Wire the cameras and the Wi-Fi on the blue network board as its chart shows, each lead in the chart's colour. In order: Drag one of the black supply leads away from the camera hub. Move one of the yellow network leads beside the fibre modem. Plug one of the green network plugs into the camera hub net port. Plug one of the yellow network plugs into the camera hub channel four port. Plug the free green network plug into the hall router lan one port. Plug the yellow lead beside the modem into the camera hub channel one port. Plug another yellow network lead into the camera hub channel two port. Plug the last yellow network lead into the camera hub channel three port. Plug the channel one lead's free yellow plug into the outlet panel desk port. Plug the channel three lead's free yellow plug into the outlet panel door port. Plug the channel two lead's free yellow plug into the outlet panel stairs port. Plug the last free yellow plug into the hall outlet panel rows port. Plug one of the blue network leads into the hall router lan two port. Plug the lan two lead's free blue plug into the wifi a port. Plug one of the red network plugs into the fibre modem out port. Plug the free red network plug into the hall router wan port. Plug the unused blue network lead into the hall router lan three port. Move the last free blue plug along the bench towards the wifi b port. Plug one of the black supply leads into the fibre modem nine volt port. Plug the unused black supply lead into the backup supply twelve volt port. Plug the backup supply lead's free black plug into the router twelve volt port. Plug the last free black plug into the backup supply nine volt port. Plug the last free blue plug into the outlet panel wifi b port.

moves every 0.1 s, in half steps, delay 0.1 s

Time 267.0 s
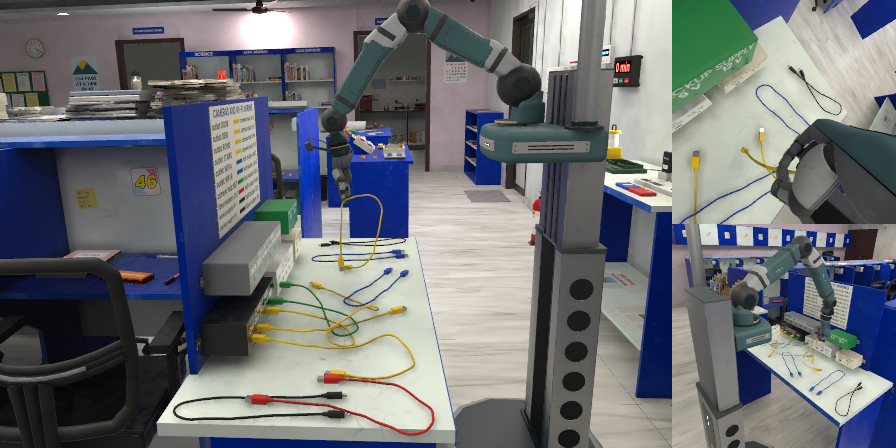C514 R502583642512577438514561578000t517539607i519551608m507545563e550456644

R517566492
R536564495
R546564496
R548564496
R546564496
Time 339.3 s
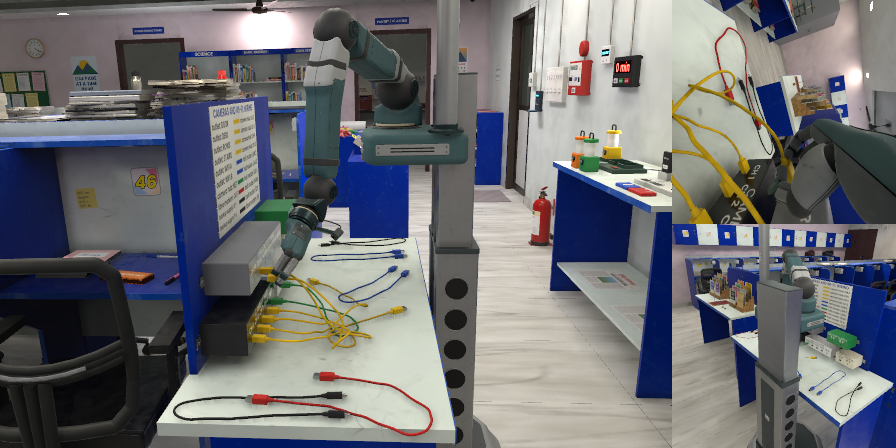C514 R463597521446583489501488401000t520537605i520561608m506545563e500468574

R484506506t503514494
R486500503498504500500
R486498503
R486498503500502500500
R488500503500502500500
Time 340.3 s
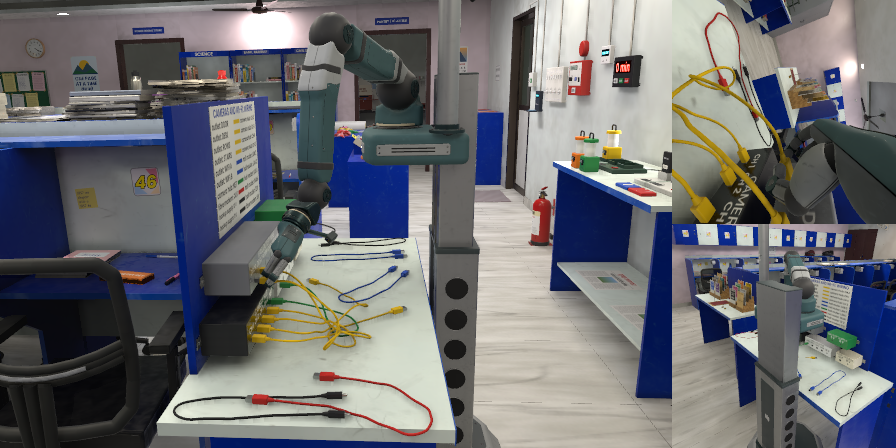C514 R459598523446584490496486401000t523538605i520562608m506545563e496470575

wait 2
R498500500
R504500500
R512498497500496500500
R521494490502494500500t499512494i502482489
R522486480504492502500
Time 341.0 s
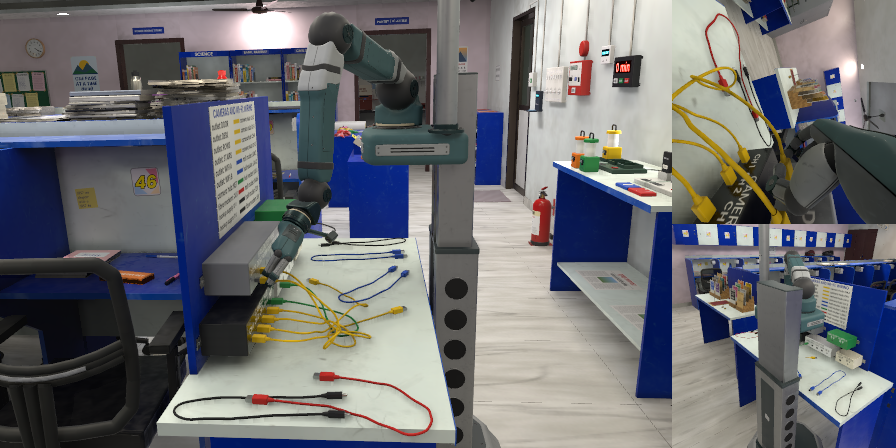C514 R460597523446584490497486401000t523538605i520561608m506545563e497469575

R519482472504490502500
R511480469504490504500t499513493i503484490
R507478471504492504500
R506482477504494502500
R503490486504496500500i500483488
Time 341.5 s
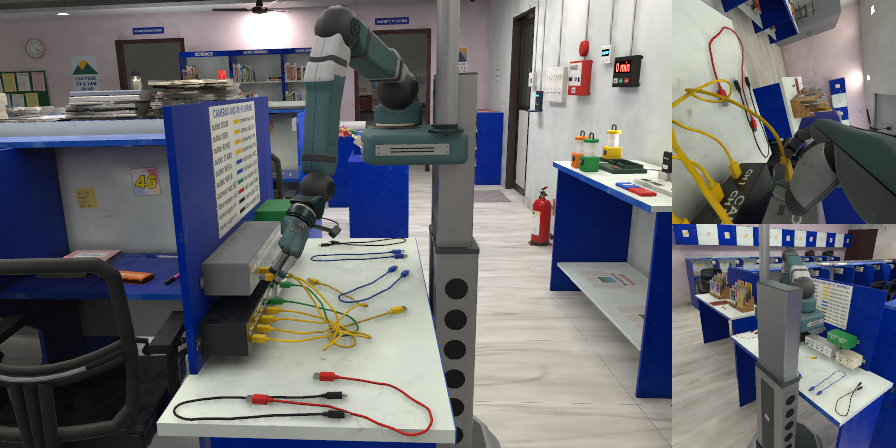C514 R463593516445583489506490401000t522538605i522561608m506545563e501466574

R501494494
hold
R500498500
hold
hold
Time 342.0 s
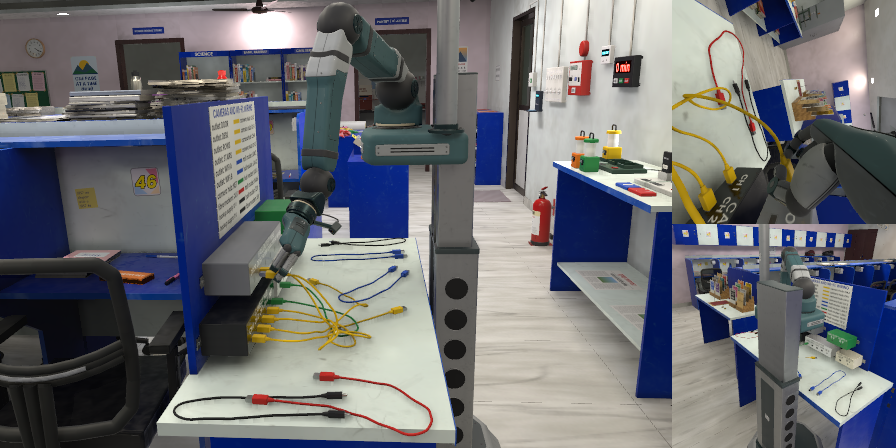C514 R464592515445583489507491401000t521538605i520561608m506545563e502465574

hold
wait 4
R499504508
R498510516498502500500
R494516525498504498500
R493520529500506498500
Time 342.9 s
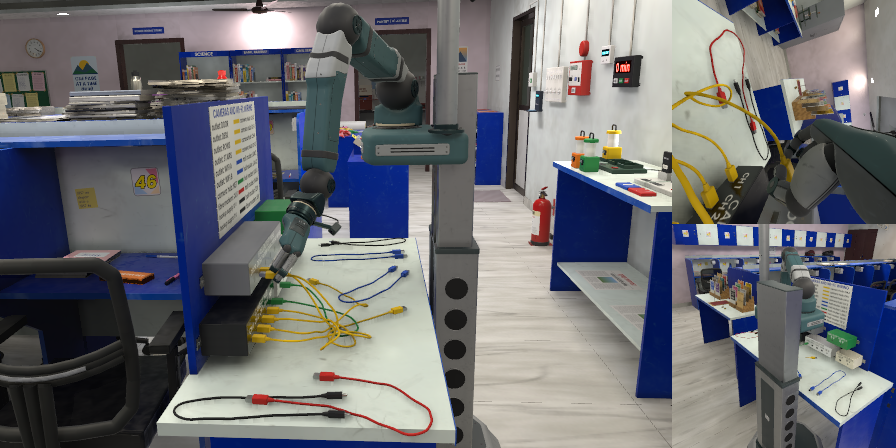C514 R463593517445583489505491401000t521538605i520561608m506545563e501466574

R493520531500506498500
R493520529498506498500
R490512521498506498500
R487506513500504498500
R486502505500504500500
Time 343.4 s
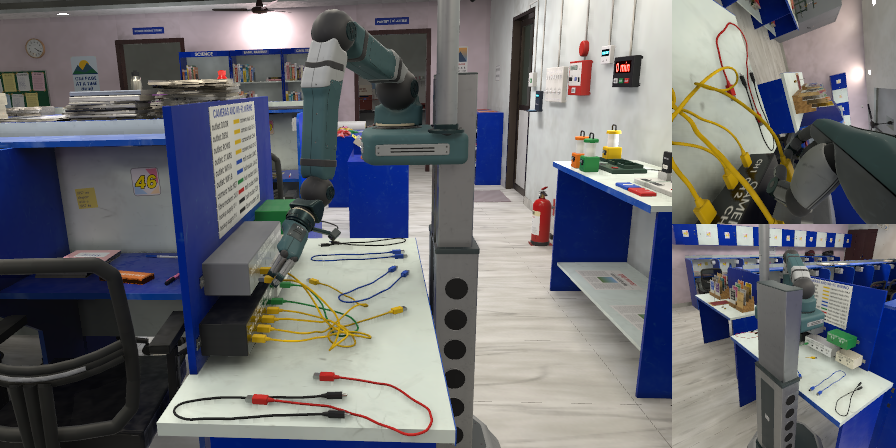C514 R462597523446584491500490401000t521538605i520561608m506545563e498469574

R488500503
R488498501500502500500
R488498501
R488498503500502500500
hold
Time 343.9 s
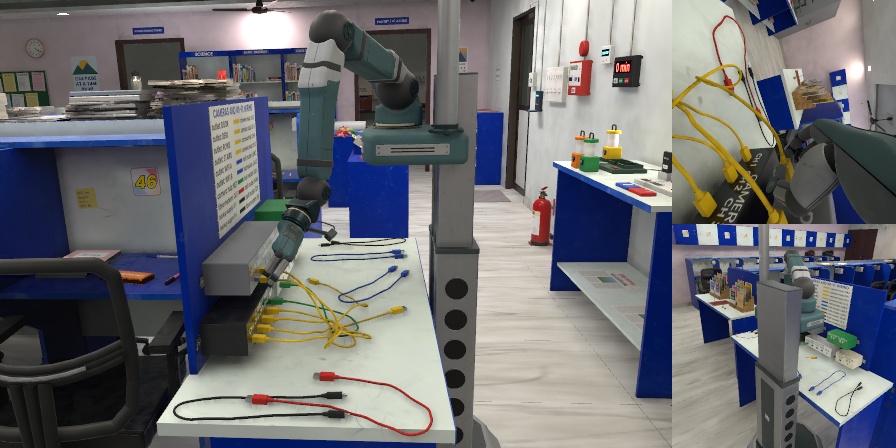C514 R459597524446584492498490401000t522538605i520561608m506545563e497469575

R490500503
hold
R490500501
R490500501t497513493i501484491
hold
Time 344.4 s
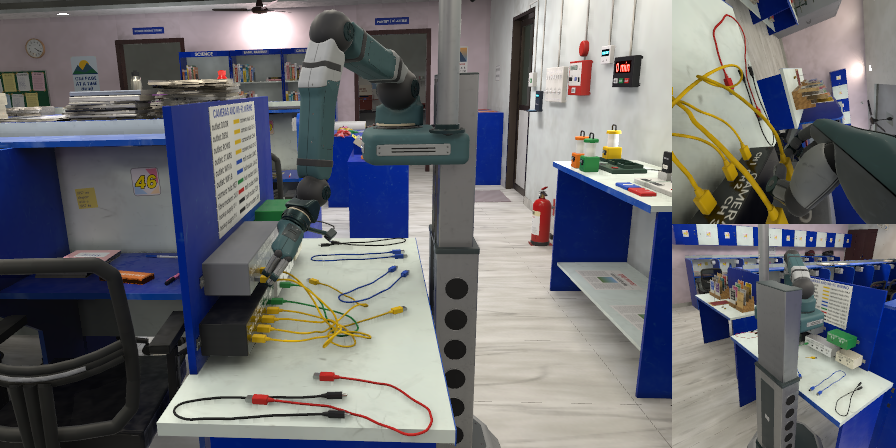C514 R459597524446584493498490400000t522538604i520561608m506545563e497469575

hold
hold
R496500500
R502500498
R511498493500498500500
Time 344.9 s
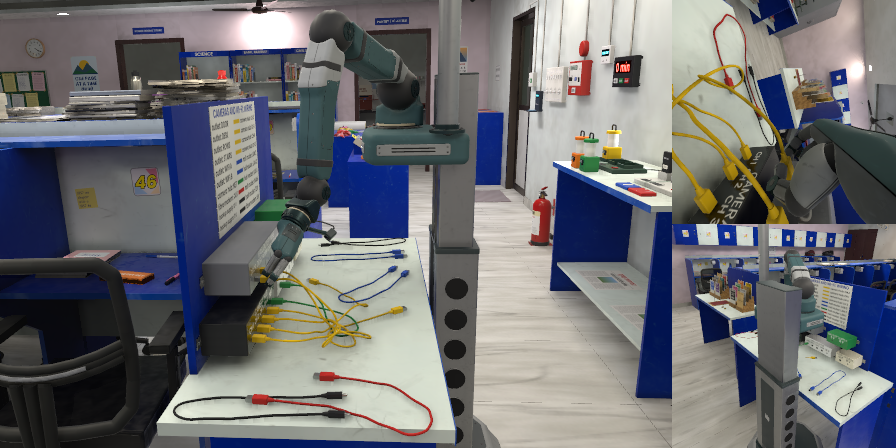C514 R459597524446584493498490401000t522539604i520562608m506545563e497469575

R519494488500496500500
R520488480498494502500
R517482472498494502500t500509495i501486492m500501499
R511480469498494502500t500505498i500490495
R507480469498494502500t500504499i501491496
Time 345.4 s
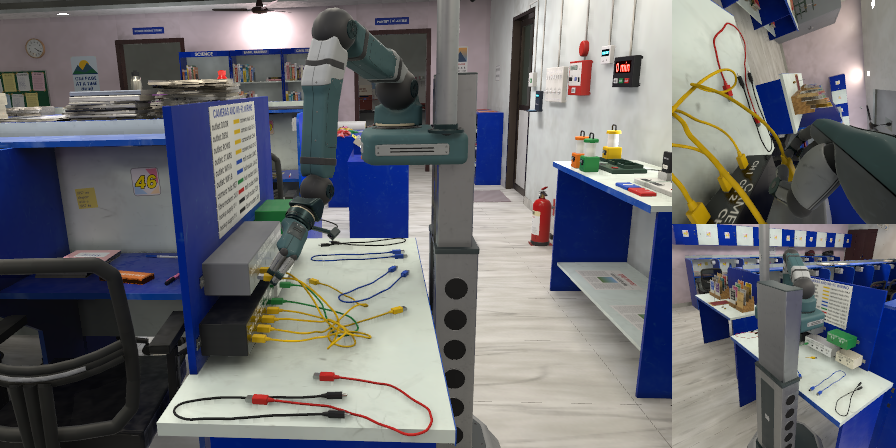C514 R462595520445583489503489401000t519538604i518562608m506545562e500467574

R506484477498496502500
R502490484498496502500t500506498
hold
R500498498500500500500
hold
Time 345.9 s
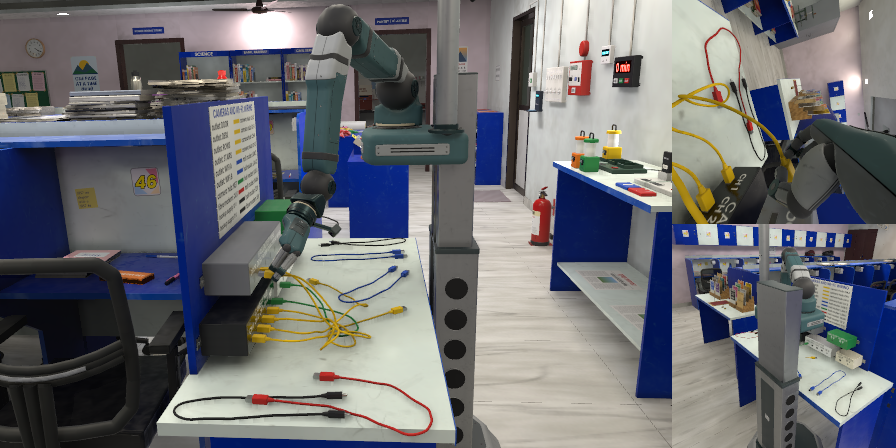C514 R463592515444582487506488401002t519537605i519562608m506546562e501466574

hold
hold
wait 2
R499504506500502498500
R497510514498504496500
R496518522497508494500
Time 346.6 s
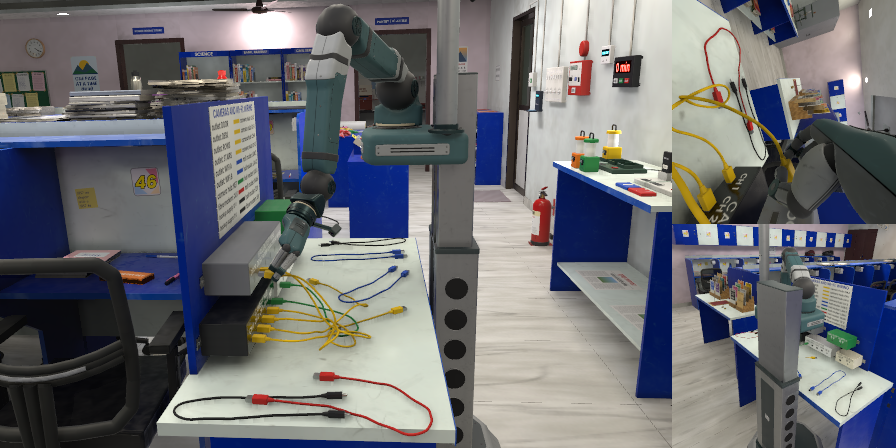C514 R463593516445583488504488401002t519537605i519561608m506546562e501466574

R497522526495510492500
R495522529495510492500
R492518525495510494500t501507496i501492496
R490510517
R489504509500504498500
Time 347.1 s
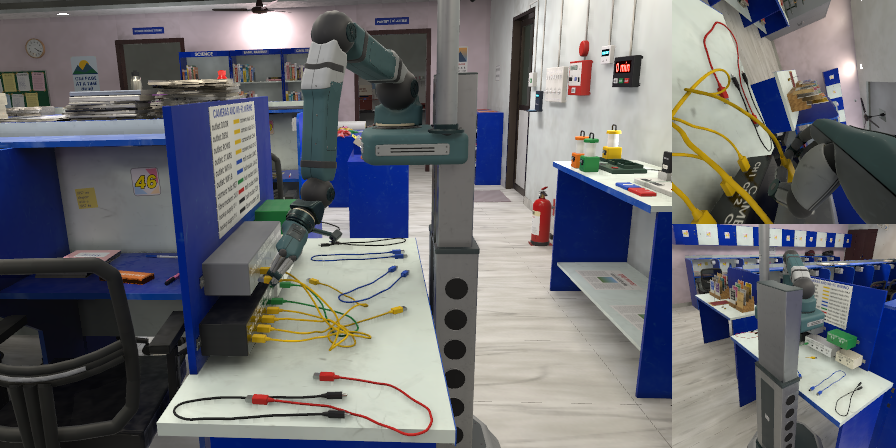C514 R462598522449585489495484401002t519537605i518561608m506546562e498470574

R488500503
R488500501500502500500
R486500499500502500500
R488500499500502500500
R490498501
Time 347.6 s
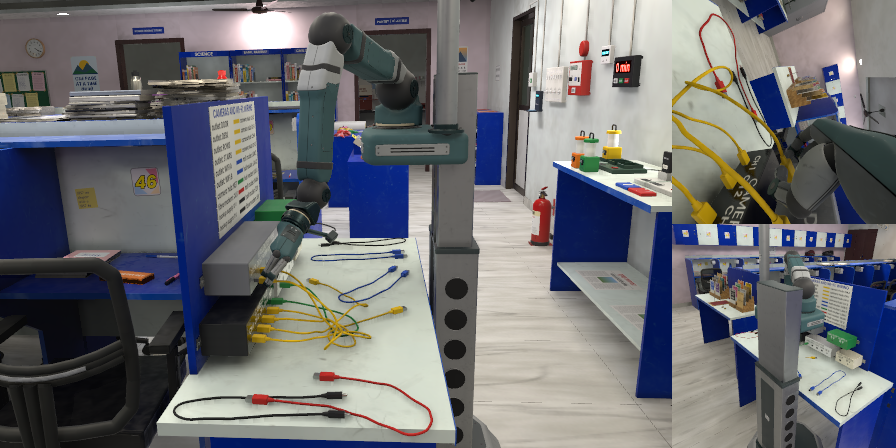C514 R459598523449585490493485401001t520537604i518561608m506546562e496470575

Rt500508497i501491496m500499501
Rt500510496i501489495
Rt500511495i502488494
Rt500512493i503486492
Rt500514492i503484491
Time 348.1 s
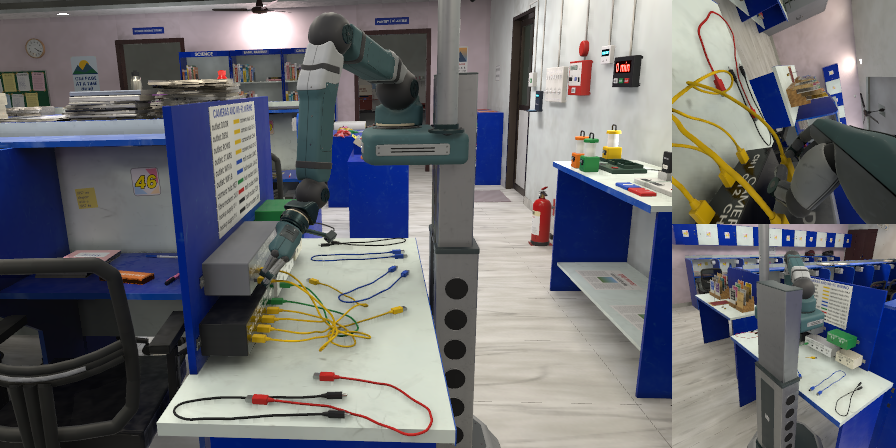C514 R458598523448585490493485401000t521538604i518562608m506545563e496470575

hold
hold
Ri498484490
R500500496
R498500496500500500500
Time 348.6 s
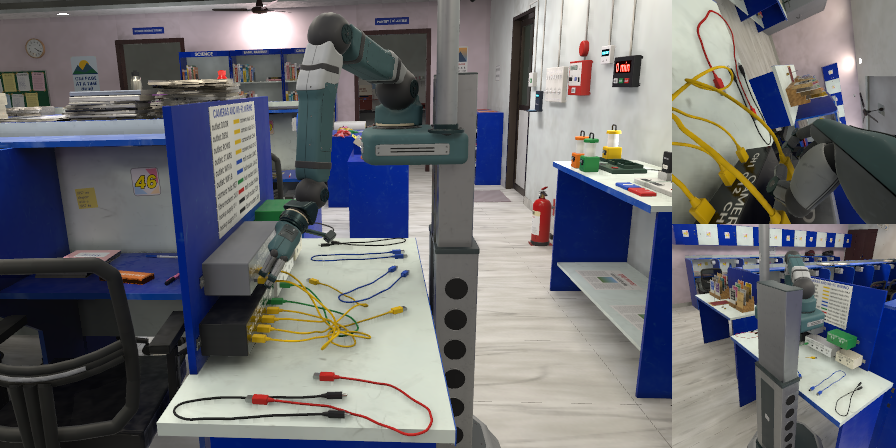C514 R458598523448585490493485401000t521538604i519561608m506545563e496470575

hold
hold
hold
hold
hold
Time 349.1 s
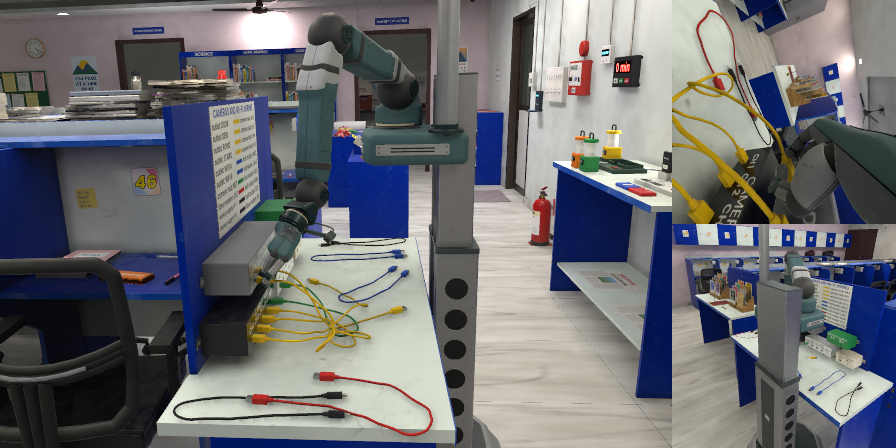C514 R458598522448585490493485401000t520538604i518561608m506545563e496470575

hold
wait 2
R498498502t501516491i504482489
Ri504481488
R496498504
R492498505500502500500
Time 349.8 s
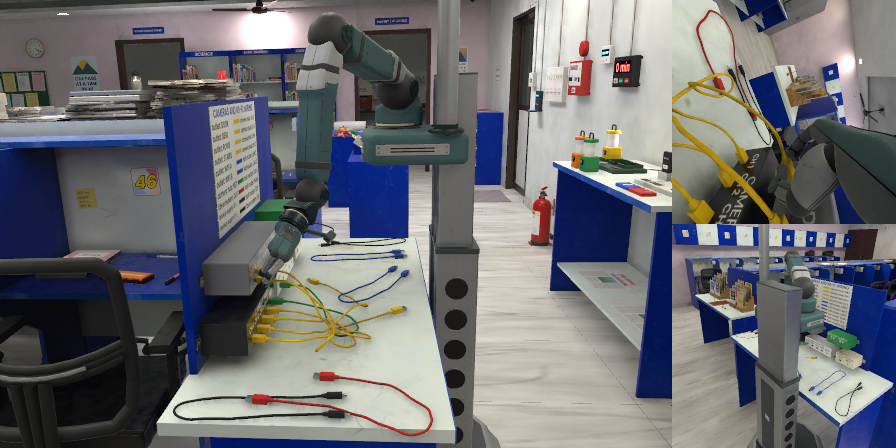C514 R458598523448585490493485401000t520539604i518561608m506545563e496470575

R488500503
R484500504500504500500
R482498504
R480498502
R478498502498504498500
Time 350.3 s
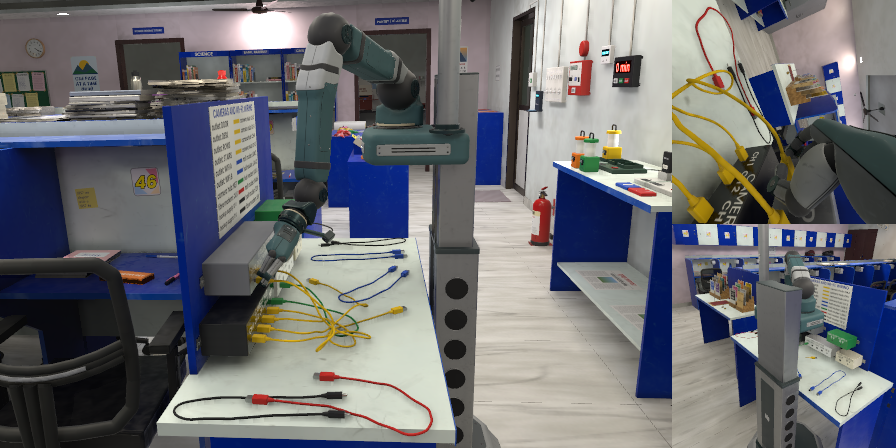C514 R457598523448585491492485401000t522539603i519562608m506545563e495470576

R478498502498504498500
R480498502
hold
hold
hold
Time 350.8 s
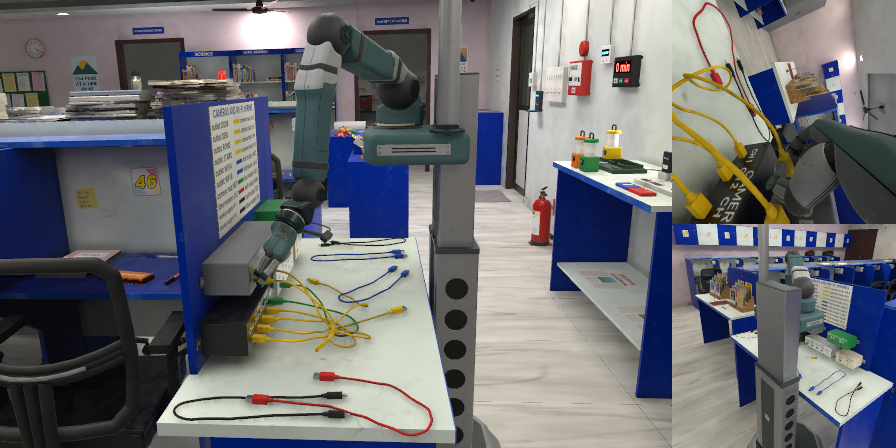C514 R455598523448585492491485401000t523539603i519562608m506545563e495470576

hold
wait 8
R486496503
hold
hold
R488496503
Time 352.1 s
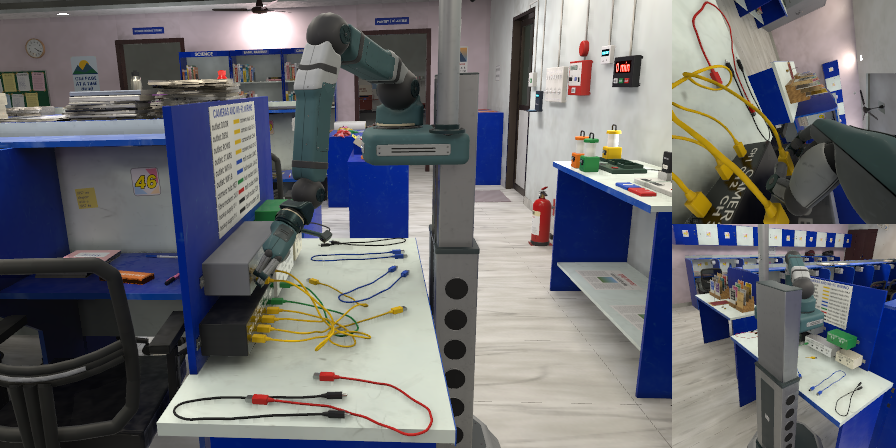C514 R455598524448585492491485401000t523540603i519562609m506545563e495470576

hold
hold
hold
R486496503
R484496506
hold
hold
R486496503498502498500
hold
hold
hold
R486498505
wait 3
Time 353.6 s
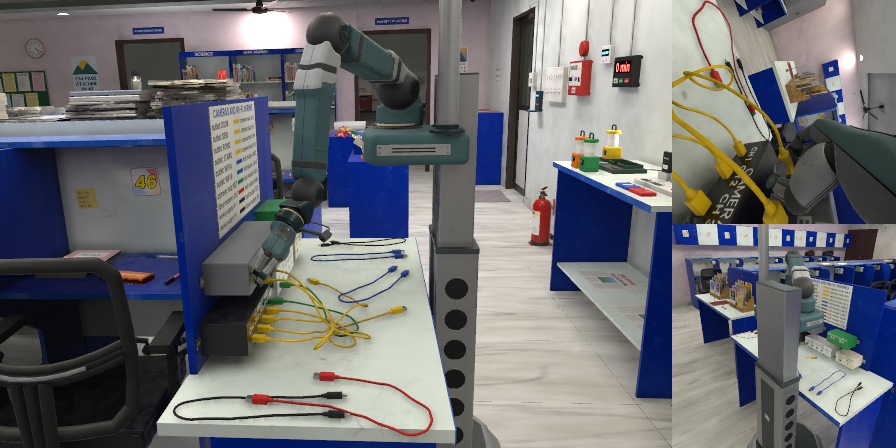C514 R455597524448585492491485401000t524541603i519563609m506545563e495470576

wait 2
R490496505t498507497i501488495
R494496505t500499500i500499500
R498498504t500498501i500502500
R504498502500496502500t500497500i500502499
R514498497508482517500
R521496492515468533500
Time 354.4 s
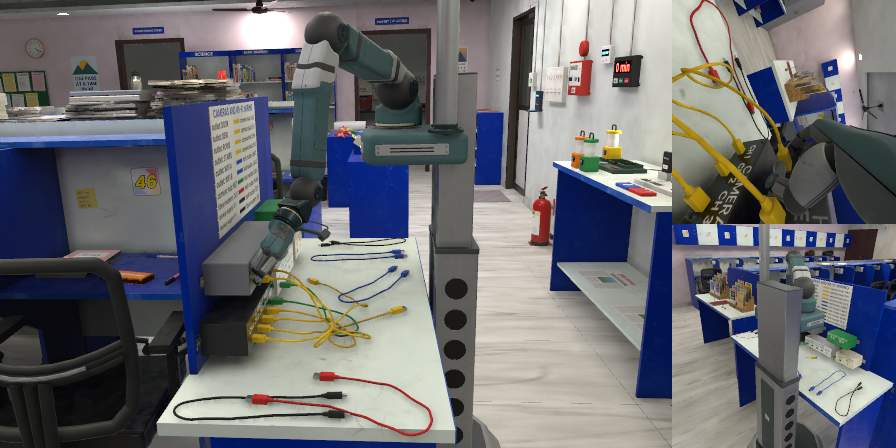C514 R454597524446584492493486401002t524539603i519567609m506545563e495470576

R523494492520462540500t499498500
R517492490518466538500
R509496493510480523500
R504498496505492510500
hold
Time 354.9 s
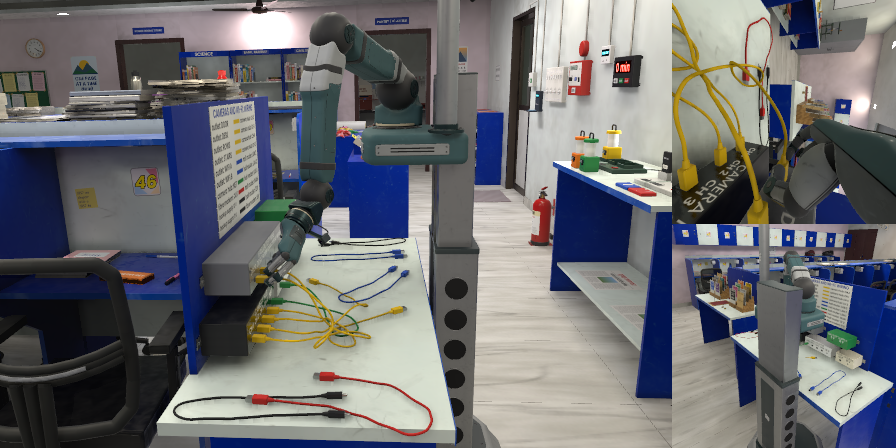C514 R458595522428568486520501402006t524535604i519566608m506545563e498470574

R498498500t500503499i500499500
Rt494498502i499494499m500499511
hold
Rt495497502i500495500
Rt499504498i501497498
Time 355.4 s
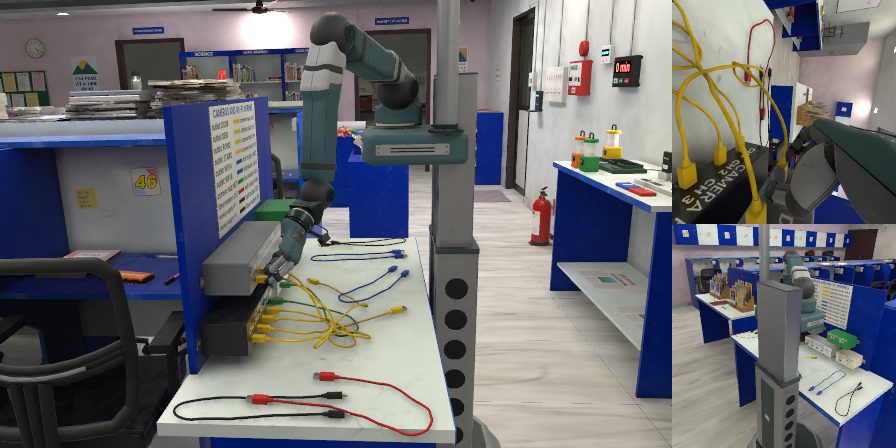C514 R458595522428568486520501402006t519532606i518562608m506543573e498470574

Rt501513494i502491495m500500498
Rt502520489i503485491m500500497
Rt502521488i503484490m500500497
Rt502522487i503483490m500500497
Ri502484491m500500497
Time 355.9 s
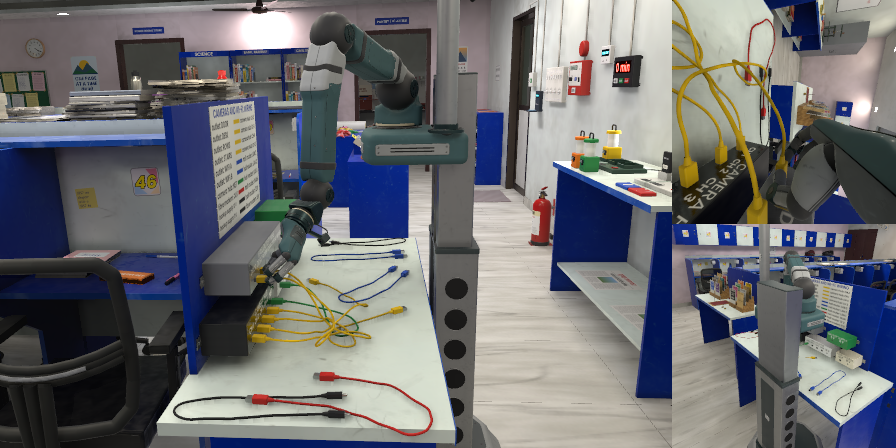C514 R457595523428568486520501402004t519533606i519560607m506544571e497470574

Rm500500497
Rm500500497
R497500494
R495500494t503522486m500500497
R491500495498502498500
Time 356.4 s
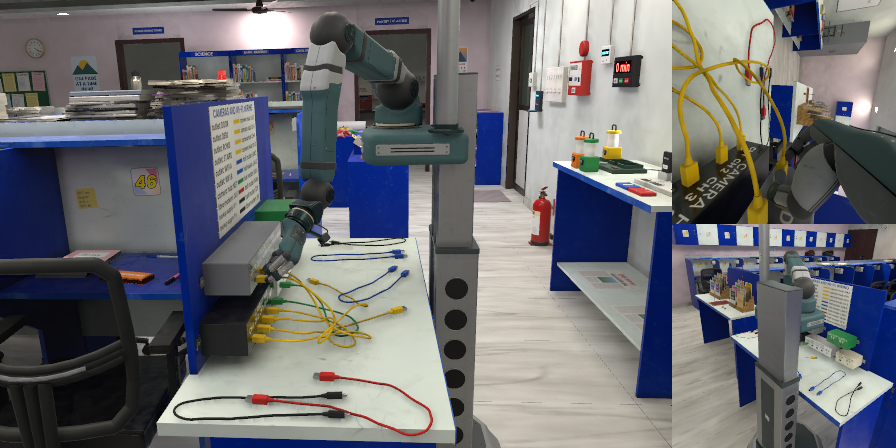C514 R457595523428568486520502402004t519533606i518560607m506544566e497470574

R489500493
R485500493500502500500t502520487m500501498
R483502494
R483502492
R483502492498502500500
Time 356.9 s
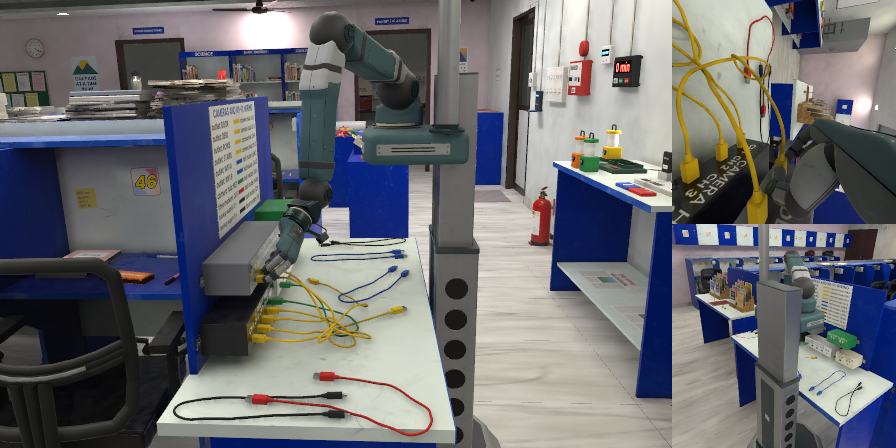C514 R456595523428568487519502402003t523535605i518561607m506545563e497470575

Rt498519490
R487500493
hold
R491500493
hold
